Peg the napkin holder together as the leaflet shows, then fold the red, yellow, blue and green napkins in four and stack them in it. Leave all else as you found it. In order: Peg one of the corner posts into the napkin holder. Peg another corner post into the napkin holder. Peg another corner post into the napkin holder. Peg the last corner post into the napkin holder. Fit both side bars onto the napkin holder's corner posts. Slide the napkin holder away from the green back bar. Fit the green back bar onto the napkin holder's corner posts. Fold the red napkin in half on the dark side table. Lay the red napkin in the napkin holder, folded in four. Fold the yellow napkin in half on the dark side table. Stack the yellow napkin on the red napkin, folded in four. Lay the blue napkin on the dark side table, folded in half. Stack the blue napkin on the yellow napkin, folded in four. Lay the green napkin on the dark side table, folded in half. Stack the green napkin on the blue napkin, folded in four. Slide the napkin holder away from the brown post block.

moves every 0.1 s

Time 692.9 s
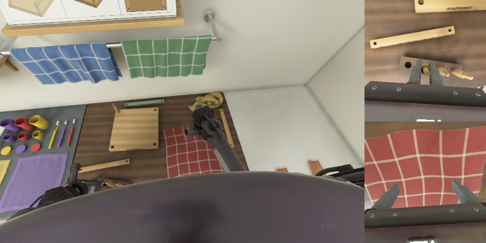C561 R521683326500600500599500514110e556626243 L410676273503591542600500493015e422595170 E492560

L517493534
L519497541
L520499541
L521499540
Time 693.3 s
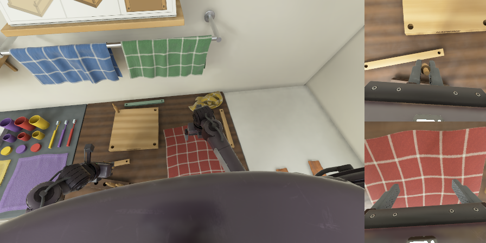C561 R521683326500600500599500514110e556626242 L419675291503591542600500493015e419606182 E492560

L521499539
L520498539
L520498539
L520499540
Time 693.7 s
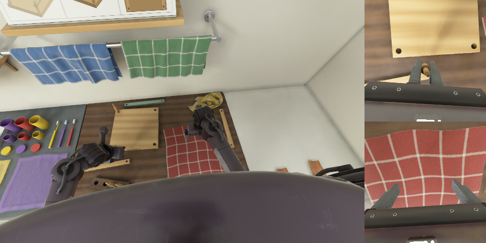C561 R521683326500600500599500514110e556626242 L426674307503591542600500492015e420616198 E492560

L520499540
L520499541
L521498541
L521498541
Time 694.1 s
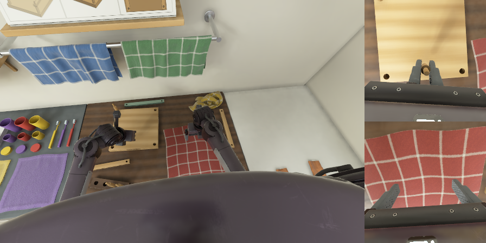C561 R521683326500600500599500514110e556626242 L436674328503591542600500492015e422622216 E492560

L520499540
L520499539
L519498539
L519498539
